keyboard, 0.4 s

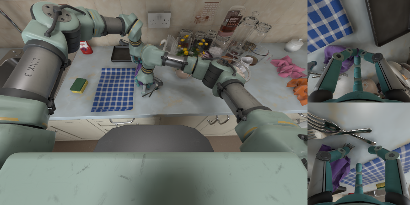R -63 549 417, -21 98 1, -86 -18 -47, 53, tips 0 -34 146, 30 17 147, -30 18 147. L -90 488 586, 0 97 26, -17 -26 95, 2, tips 0 5 147, 8 -6 147, -8 -9 145. Base. Head 0 60. Camera 1484, 0 87 50, 100 0 0

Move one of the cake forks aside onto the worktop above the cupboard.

R> z2 L> a2 r4 w8 i2 z43
